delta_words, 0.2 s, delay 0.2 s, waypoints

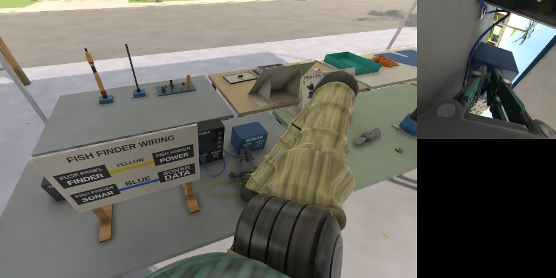R 186 702 665, 6 2 100, -1 -100 2, 13. Base. Head -53 42. Camera 748, 0 67 74, 100 0 0

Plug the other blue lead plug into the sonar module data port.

R away 3 tipaway 0 close 13 B500500500 E501500
